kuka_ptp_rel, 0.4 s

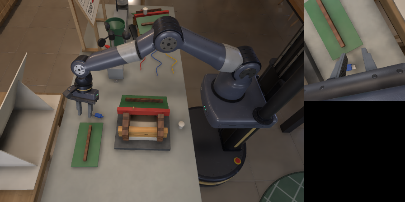R joints -3 71 38 25 66 -82, 725 125 63, 10 39 -92, 97 -24 0, 36. Torso joints 463. Base. Camera 485 591 839, -6 -57 -82, -100 3 5

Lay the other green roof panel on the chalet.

PTP_REL {A1 -7.68, A2 1.95, A3 -7.85, A4 -13.98, A5 8.04, A6 6.80}
